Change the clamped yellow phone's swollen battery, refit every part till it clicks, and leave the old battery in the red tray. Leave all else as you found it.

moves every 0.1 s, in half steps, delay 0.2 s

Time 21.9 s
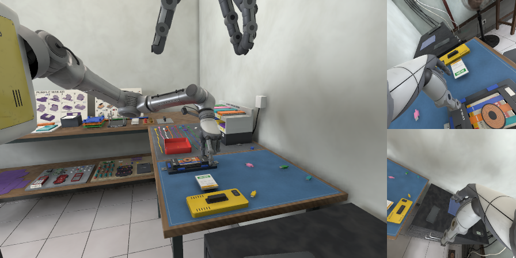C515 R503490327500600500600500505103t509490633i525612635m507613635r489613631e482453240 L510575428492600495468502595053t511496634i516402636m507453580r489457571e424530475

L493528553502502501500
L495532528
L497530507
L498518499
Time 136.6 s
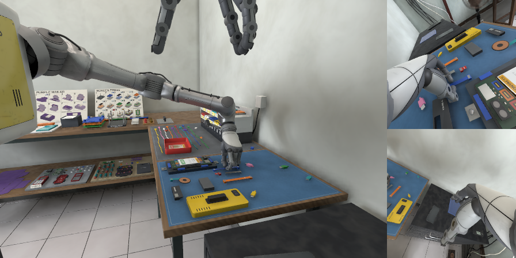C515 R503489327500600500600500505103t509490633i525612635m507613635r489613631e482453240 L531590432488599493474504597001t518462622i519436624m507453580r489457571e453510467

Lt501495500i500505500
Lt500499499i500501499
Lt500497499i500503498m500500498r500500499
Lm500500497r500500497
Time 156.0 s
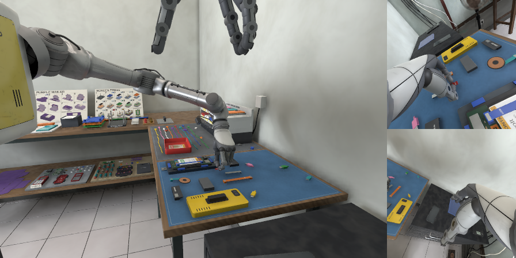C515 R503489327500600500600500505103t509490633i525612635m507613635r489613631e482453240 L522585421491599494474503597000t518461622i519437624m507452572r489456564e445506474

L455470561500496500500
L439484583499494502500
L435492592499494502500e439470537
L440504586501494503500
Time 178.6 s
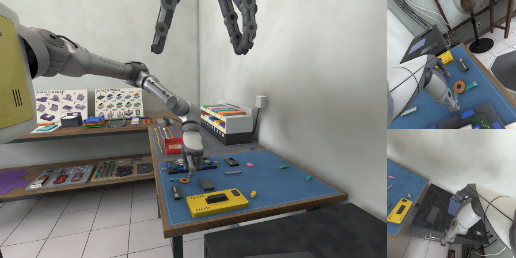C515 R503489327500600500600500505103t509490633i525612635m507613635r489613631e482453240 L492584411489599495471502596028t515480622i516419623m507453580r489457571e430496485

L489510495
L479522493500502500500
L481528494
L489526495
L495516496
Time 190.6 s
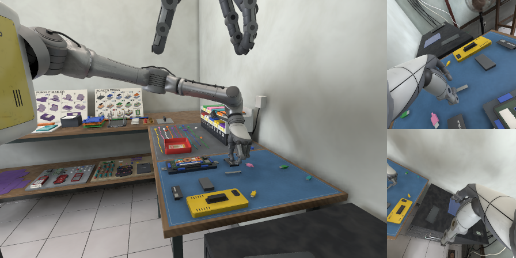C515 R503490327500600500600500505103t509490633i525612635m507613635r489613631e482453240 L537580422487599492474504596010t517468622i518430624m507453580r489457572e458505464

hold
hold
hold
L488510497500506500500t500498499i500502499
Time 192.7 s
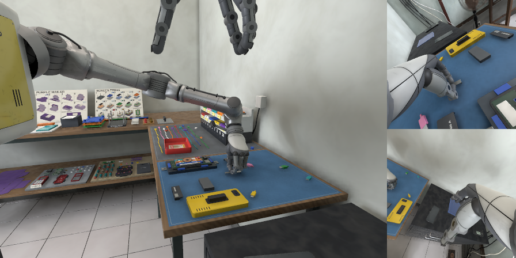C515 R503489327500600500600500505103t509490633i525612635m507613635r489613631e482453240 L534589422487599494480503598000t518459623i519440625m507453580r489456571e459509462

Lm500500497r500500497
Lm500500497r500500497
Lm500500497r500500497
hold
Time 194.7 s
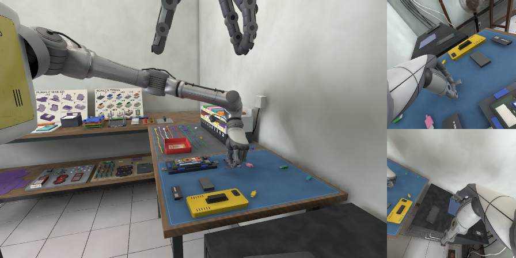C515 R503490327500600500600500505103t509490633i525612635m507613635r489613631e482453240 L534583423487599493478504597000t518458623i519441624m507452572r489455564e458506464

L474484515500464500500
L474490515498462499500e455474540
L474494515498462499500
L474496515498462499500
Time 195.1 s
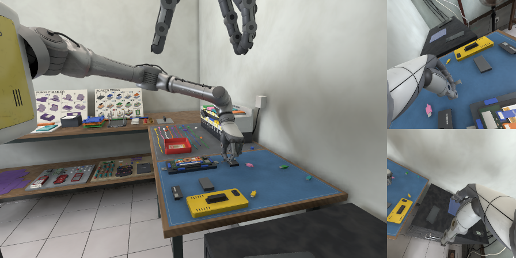C515 R503489327500600500600500505103t509490633i525612635m507613635r489613631e482453240 L530578426489599491456503590000t518458623i519441624m507452572r489455564e449501473

L474498515500462500500
L474498515500462500500
L474498515500462500500
L474498515500462500500
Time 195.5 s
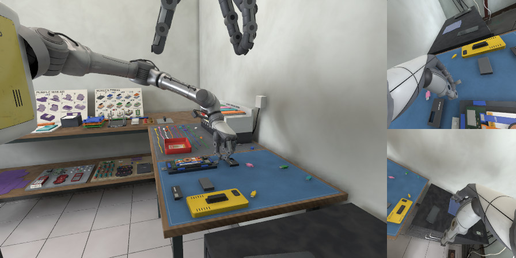C515 R503489327500600500600500505103t509490633i525612635m507613635r489613631e482453240 L525578429492599488433503574000t518458623i519441624m507452572r489455564e439495481

L475498513498462499500
L473498513498462499500
L473498513498464499500
L473498513500464500500
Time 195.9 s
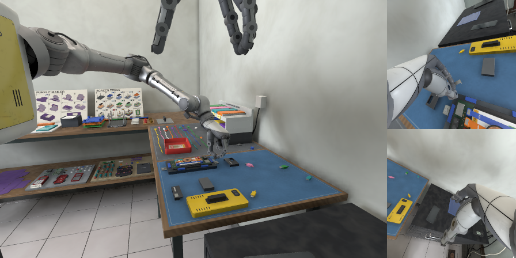C515 R503489327500600500600500505103t509490633i525612635m507613635r489613631e482453240 L521578433495599485416504554000t518458623i519441624m507452572r489455564e431490485

L475498513500462500500
L474498515500460500500
L474500515498462499500
L475500513498462499500
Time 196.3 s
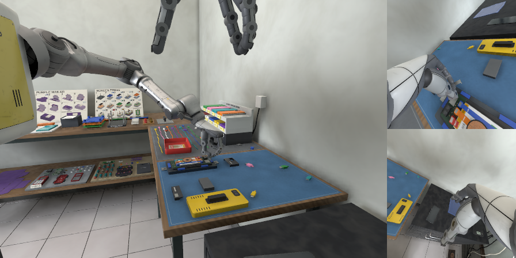C515 R503489327500600500600500505103t509490633i525612635m507613635r489613631e482453240 L515578436499599484405503530000t518458623i519441624m507452572r489455564e421493489

L477500514500462500500
L475498513500462500500e471522503
L474500515500462500500
L474502515500462500500
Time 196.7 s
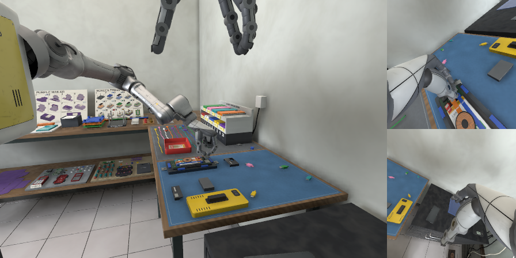C515 R503489327500600500600500505103t509490633i525612635m507613635r489613631e482453240 L511578439503599484400503503000t518458623i519441624m507452572r489455564e412500490

L478512512500466500500
L483522510501474498500
L490528504500486500500
L494528500502494501500
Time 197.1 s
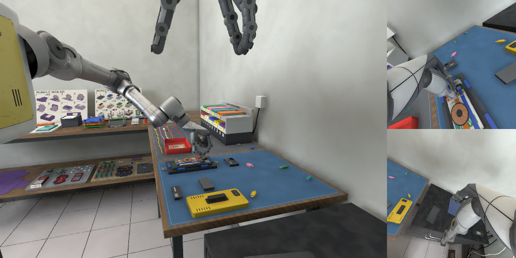C515 R503489327500600500600500505103t509490633i525612635m507613635r489613631e482453240 L506580442507599485403504478000t518458623i519441624m507452572r489455564e406504491

L497516497
hold
L498500499
hold
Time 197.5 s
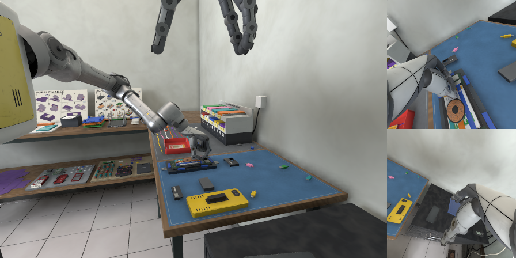C515 R503489327500600500600500505103t509490633i525612635m507613635r489613631e482453240 L506584443508599486404504473000t518458623i519441624m507452572r489455564e405510489

hold
L498502499
L498506499
L498508499
L498512499
L498514499
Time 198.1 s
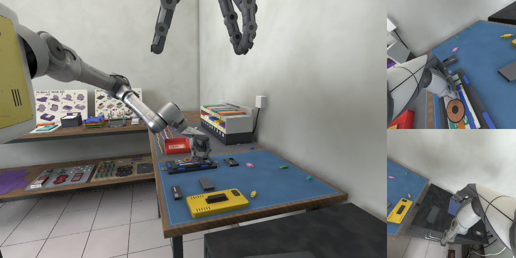C515 R503489327500600500600500505103t509490633i525612635m507613635r489613631e482453240 L506585442508599486404504473000t518458623i519441624m507452572r489455564e405510489

L498516499
hold
hold
L498510499
L497506501
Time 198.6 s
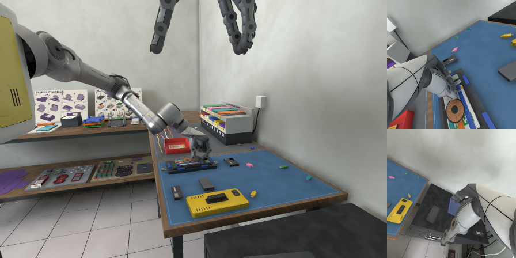C515 R502489327500600500600500505103t509490633i525612635m507613635r489613631e483453240 L506585442508599486404504474000t518458622i519441623m507452572r489455564e405511489

L498502499
L498498499
hold
hold
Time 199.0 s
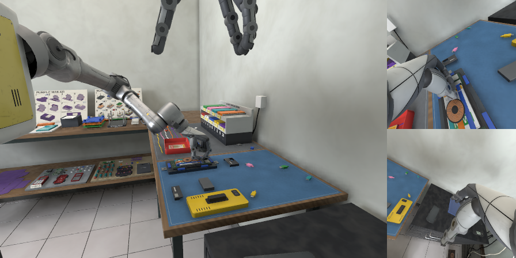C515 R503490327500600500600500505103t509490633i525612635m507613635r489613631e482453240 L506585442508599486404504473000t518458622i519442623m507452572r489455564e405510489

hold
L498498499
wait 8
Lt500499499i500501499m500500502r500500502
Lt499504500i499495500m500502504r500501505
Lt499508500i499492500m500500504r500501506
Lt499509500i499491500r500501506
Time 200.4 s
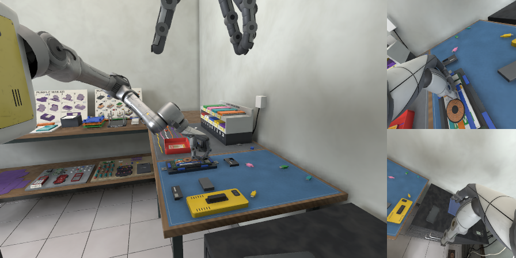C515 R503489327500600500600500505103t509490633i525612635m507613635r489613631e482453240 L506585442508599486404504474000t518458623i519441624m507452572r489455564e405510489

Lt498510500m499500502
Lt499510501m499500502
Lt498510501m500500502
Lt498510501m500500502
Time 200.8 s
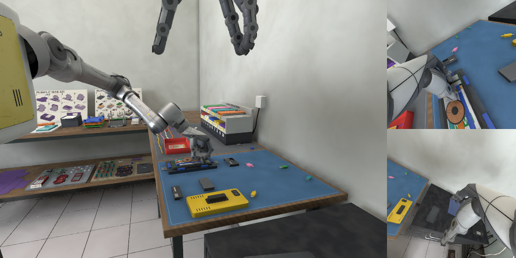C515 R503490327500600500600500505103t509490633i525612635m507613635r489613631e482453240 L506585442508599486404504473002t518461621i518433623m507453576r490456571e405510489

L493494497t498511502m500500502
Li500501500m500500502
Lt500499500
Lt501495500
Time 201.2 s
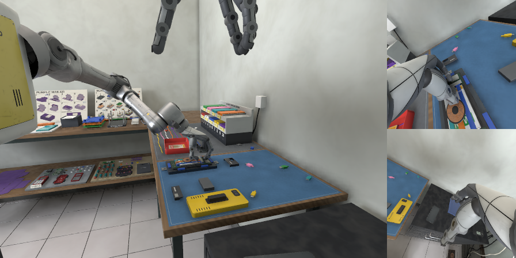C515 R503489327500600500600500505103t509490633i525612635m507613635r489613631e482453240 L505585443508599486404504473011t516470622i518432623m507453579r489456572e405510489

Lt501494499
Lt501496500
L498496499
L498494499
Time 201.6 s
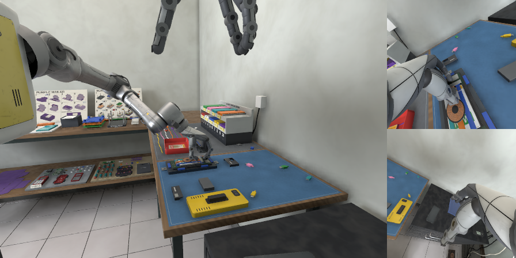C515 R503490327500600500600500505103t509490633i525612635m507613635r489613631e482453240 L506585442508599486404504473008t517467622i518433623m507453580r489456572e405510489

L498490499
L498484499
L498470499
L498454499
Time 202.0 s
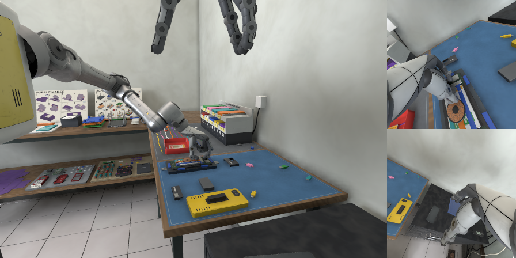C515 R503489327500600500600500505103t509490633i525612635m507613635r489613631e482453240 L505584443508599486404504473006t517466622i518433623m507453580r489456572e405509489

L498458499
L499476497
hold
hold
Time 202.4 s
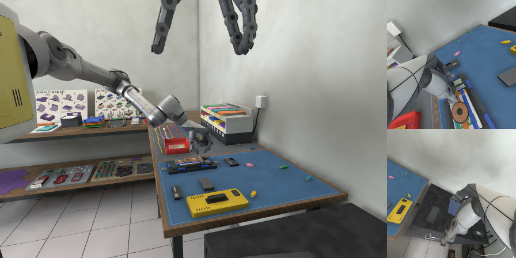C515 R503489327500600500600500505103t509490633i525612635m507613635r489613631e482453240 L506577443508599486404504473006t517466622i518433623m507453580r489456572e405504491

hold
Lt499502501i499498502
Lt498510507i498487509
Lt495525513i498471513
Lt493535510i498464508
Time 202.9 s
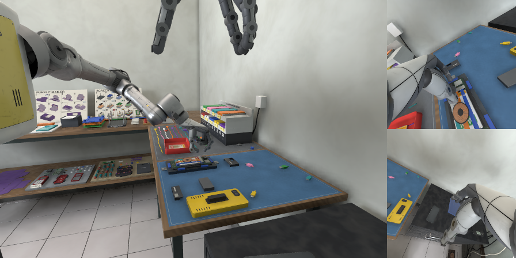C515 R503490327500600500600500505103t509490633i525612635m507613635r489613631e482453240 L506576443508599486404504473007t517466622i518432624m507453580r489456572e405504491

Lt494534503i500471501
Li501484498
hold
hold
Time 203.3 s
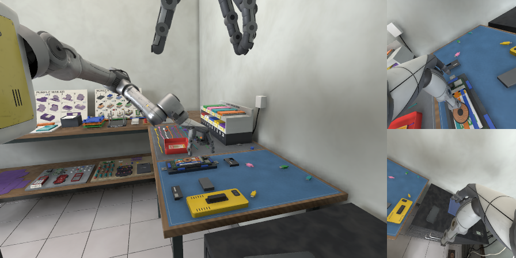C515 R503489327500600500600500505103t509490633i525612635m507613635r489613631e482453240 L506576443508599486404504473060t510500635i516394636m507453580r489456572e405504491

L497498497500502500500t500499500i500501500
L494498489500508500500t501495501i500504501
L490496476501518498500t501492500i499506500
L486496466503528499500t502490500i500507499
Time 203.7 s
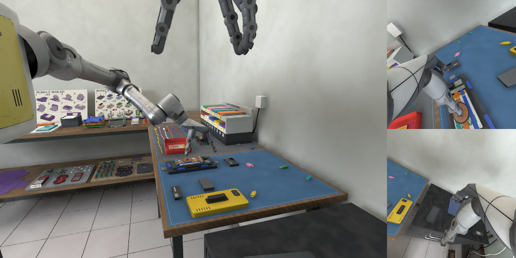C515 R503489327500600500600500505103t509490633i525612635m507613635r489613631e482453240 L506576442508599486404504474071t509509633i517390635m507453580r489456572e405504491

L483498458503534499500t502491500i500505499
L482498454502538501500t500497500i500504498
L481498451502538501500t501497500i500499499
L481496451501538498500t500499500i500499500
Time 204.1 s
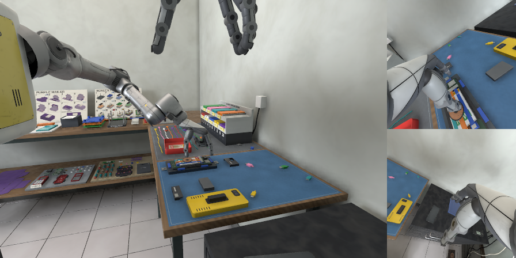C515 R503489327500600500600500505103t509490633i525612635m507613635r489613631e482453240 L503576436506599486400505491054t511498634i516401636m507453580r489456572e405502491

L481498451500540500500t500494500i500504500m500500499r500500499
L481496451502540501500t500499500i500502500m500500501
L481496451502538501500t500496500i500504500m500500499
L481498451503538499500t500502500i500499500m500500501
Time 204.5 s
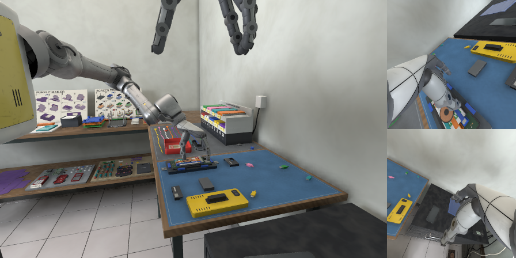C515 R503489327500600500600500505103t509490633i525612635m507613635r489613631e482453240 L500576427502599486402505519051t511495634i516402636m507453580r489456572e408499491

L481498451501540498500r500500501
L480498450500540500500
L480496450502538501500e545476491
L481496451502538501500
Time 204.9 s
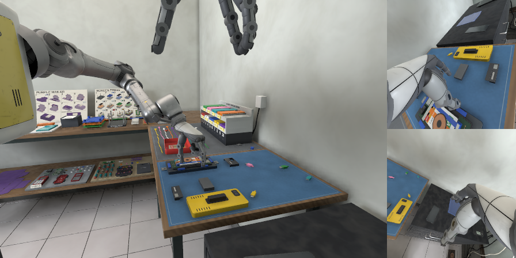C515 R503490327500600500600500505103t509490633i525612635m507613635r489613631e482453240 L496576417499599488411505546049t511494634i516404635m507453580r490456571e413497491

L481496451502538501500
L481498451502540501500
L480498448503540499500
L482498449503540499500
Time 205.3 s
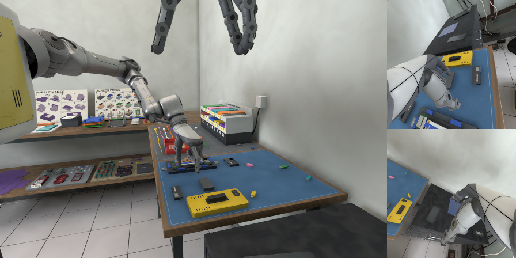C515 R503490327500600499600500505103t509490633i525612635m507613635r489613631e482453240 L492576407496599490427504568050t511495634i516403635m507453581r489456572e421492489

L481498451502538501500
L481502451502538501500
L482510456502536501500
L486522466502526501500
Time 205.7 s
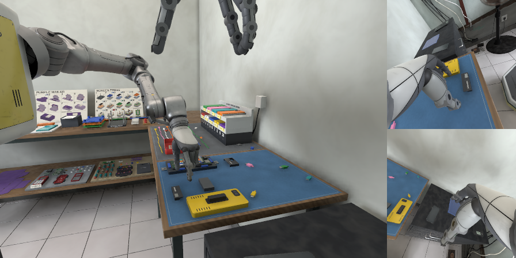C515 R503489327500600499600500505103t509490633i525612635m507613635r489613631e482453240 L489576397494600493450503586050t511495634i516403635m507453581r489456572e431489485

L491530479502514501500
L495522491
hold
hold
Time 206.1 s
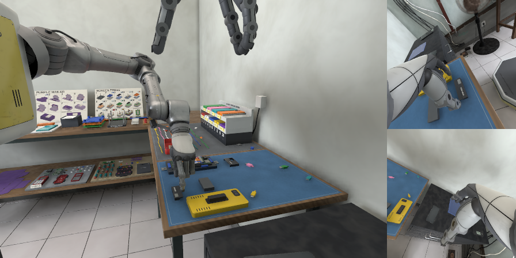C515 R503490327500600500600500505103t509490633i525612635m507613635r489613631e482453240 L486580390492600496467501594050t511495634i516403635m507453581r489456572e439490481

hold
hold
L488510493
L479522489
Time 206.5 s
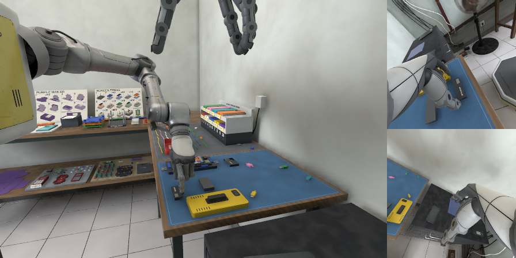C515 R503489327500600500600500505103t509490633i525612635m507613635r489613631e482453240 L486582390492600496467501594050t511495634i516403635m507453581r489456572e440491481

L480528490
L489526495
L494516498
L498506499
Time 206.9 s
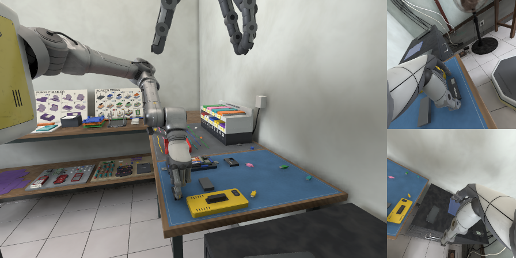C515 R503489327500600500600500505103t509490633i525612635m507613635r489613631e482453240 L483586389492600496467501594050t511495634i516403635m507453581r489456572e439495481

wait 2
Lt500499500i500502500
L499500497t501495500i500505500
Lt501492500
Lt502490500i500505500
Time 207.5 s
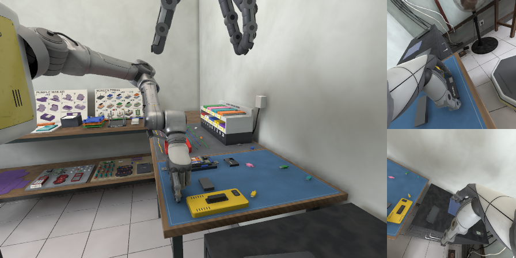C515 R503489327500600500600500505103t509490633i525612635m507613635r489613631e482453240 L483588389492600496467501594050t511495634i516404635m507453581r489456572e439497481

L497500497t501495500i500505500
Lt500501500i500501500
Lt500493500i500507500m500500499r500500499
Lt501485499i501514499m500500496r500500497
Lt501478498i501520498
L496500498498500499500t501477498m500500496r500500497
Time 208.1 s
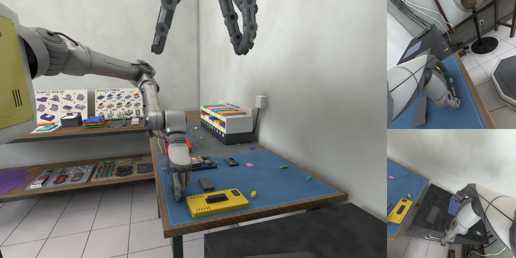C515 R503490327500600500600500505103t509490633i525612635m507613635r489613631e482453240 L483588389492600496467501594044t512491634i516409635m507453580r489456572e439497480

Lt502476498i502519498m500500497r500500497
Lt501477498m500500497r500500497
Lt501478498m500500497r500500497
Lt501478498m500500497r500500497
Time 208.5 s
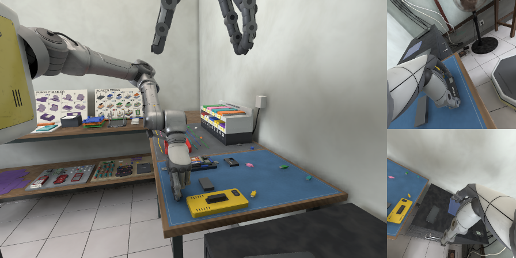C515 R503489327500600500600500505103t509490633i525612635m507613635r489613631e482453240 L483588389492600496467501594041t512490634i516412635m507453575r490456568e439497481

Lt501478498m500500497r500499497
Lt502478498m500500497r500499497
Lt502478498m500500497
L499496497t502478498m500499497r500499498
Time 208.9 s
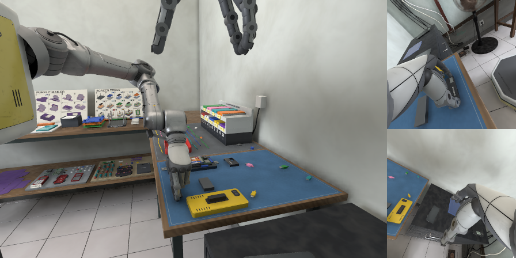C515 R503489327500600500600500505103t509490633i525612635m507613635r489613631e482453240 L483588389492600496467501594041t512490634i517412636m507453572r490456564e439497481

L499492497t502478498
L498488499t502477497m500499499r499499499
L496484498t502478497r499499499
L496482498t502478497i501520497
